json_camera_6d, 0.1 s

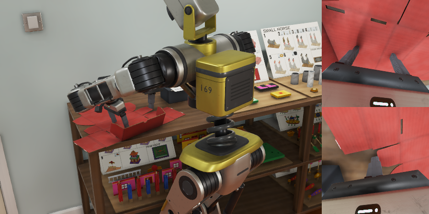R -47 -5 1831, -3 94 33, -77 19 -61, 0. L -181 73 1669, 23 82 52, -65 -27 71, 90. Base. Camera 718, -4 -92 -38
{"right": {"position": [-0.047, -0.005, 1.831], "rotation": [0.638, 0.276, -0.718, -0.769, 0.190, -0.610], "gripper": 0.000}, "left": {"position": [-0.181, 0.073, 1.669], "rotation": [-0.726, 0.505, -0.468, -0.647, -0.269, 0.713], "gripper": 0.090}, "base": [0.000, 0.000, 0.000]}

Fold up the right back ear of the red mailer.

{"right": {"position": [-0.056, -0.014, 1.821], "rotation": [0.644, 0.269, -0.716, -0.751, 0.048, -0.658], "gripper": 0.000}, "left": {"position": [-0.181, 0.084, 1.673], "rotation": [-0.724, 0.506, -0.469, -0.650, -0.270, 0.711], "gripper": 0.090}, "base": [0.000, 0.000, 0.000]}
